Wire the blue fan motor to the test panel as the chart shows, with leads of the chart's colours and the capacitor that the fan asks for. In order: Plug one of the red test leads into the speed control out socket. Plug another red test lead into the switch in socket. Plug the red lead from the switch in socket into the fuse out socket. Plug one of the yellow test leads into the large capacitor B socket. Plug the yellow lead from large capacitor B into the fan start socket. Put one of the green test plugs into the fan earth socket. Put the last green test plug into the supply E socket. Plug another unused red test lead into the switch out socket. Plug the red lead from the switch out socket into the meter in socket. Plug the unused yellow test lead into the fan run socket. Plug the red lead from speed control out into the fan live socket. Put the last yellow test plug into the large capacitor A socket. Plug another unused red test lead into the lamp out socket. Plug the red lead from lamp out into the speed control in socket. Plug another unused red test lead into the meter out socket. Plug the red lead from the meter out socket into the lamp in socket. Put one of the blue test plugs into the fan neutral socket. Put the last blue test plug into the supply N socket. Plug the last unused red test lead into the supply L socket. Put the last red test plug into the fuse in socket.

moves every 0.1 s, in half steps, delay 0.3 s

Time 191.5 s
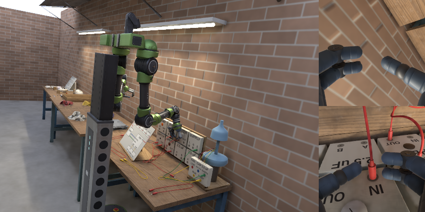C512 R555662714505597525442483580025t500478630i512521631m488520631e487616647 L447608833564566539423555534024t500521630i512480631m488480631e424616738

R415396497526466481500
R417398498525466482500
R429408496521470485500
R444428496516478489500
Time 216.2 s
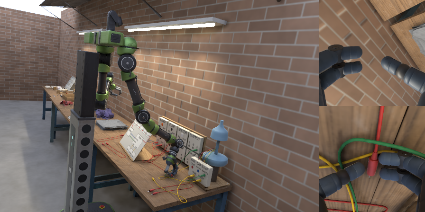C512 R551712648513598489566500575017t500482629i512517631m488517630e485609653 L415608836564566538424555534024t500521630i512480631m488480631e392616742

hold
R499502497
Ri500500501
Rt500499501
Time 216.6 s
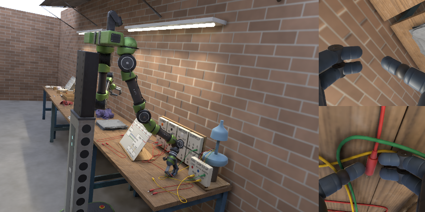C512 R552713647513598489567500575017t500483629i512517630m488517630e487608653 L415608837564566538424555534024t500521630i512480631m488480631e392616742

Ri500501501
R499498497
R499494497
R496490502500518500500t500499501i500501501
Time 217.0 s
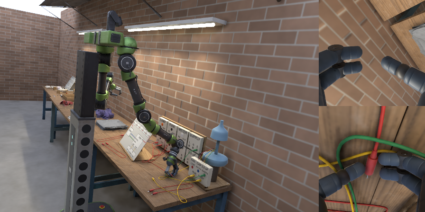C512 R552713647513599489567500575017t500483629i512516630m488517630e487608653 L415608837565566538424555534024t500521630i512480631m488480631e392616742

R490490508498550499500
R488496512497562501500
R492506509499548502500
R495510504t500501500
